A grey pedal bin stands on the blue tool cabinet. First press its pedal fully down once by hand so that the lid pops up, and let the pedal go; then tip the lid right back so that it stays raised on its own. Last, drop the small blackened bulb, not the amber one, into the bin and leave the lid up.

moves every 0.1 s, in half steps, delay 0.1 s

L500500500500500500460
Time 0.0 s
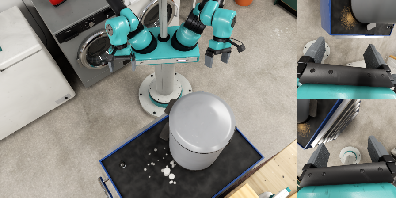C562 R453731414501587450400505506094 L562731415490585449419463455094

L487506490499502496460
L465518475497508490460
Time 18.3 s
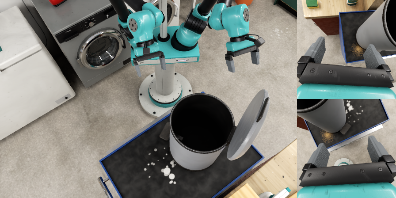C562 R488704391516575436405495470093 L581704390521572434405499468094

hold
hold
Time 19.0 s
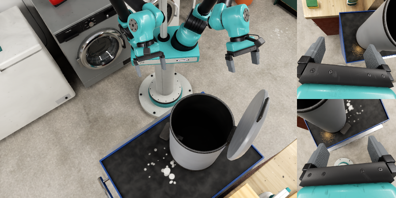C562 R488704391515575436405494470093 L581704390521572434405499468094

done
